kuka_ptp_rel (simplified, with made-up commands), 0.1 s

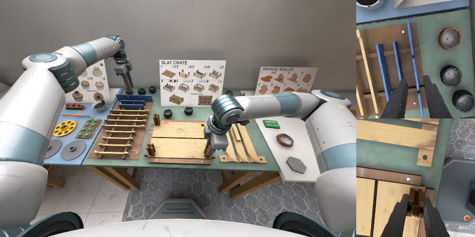R joints 78 38 -85 141 -98 96 14, 385 -143 77, 0 0 -100, -100 3 0, 27. L joints 94 24 -101 42 -81 87 -75, 811 315 122, 0 0 -100, 100 -3 0, 30. Torso joints 685. Base. Head 0 49. Camera 135 0 583, 66 0 -75, 0 -100 0

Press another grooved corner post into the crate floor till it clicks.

R: PTP_REL {A1 0.11, A2 0.06, A3 0.09, A4 0.06, A5 0.16, A6 0.03, A7 0.01}
R: GRIP(0.0)
L: PTP_REL {A1 0.00, A2 0.04, A3 0.00, A4 0.09, A5 -0.01, A6 -0.02, A7 0.05}
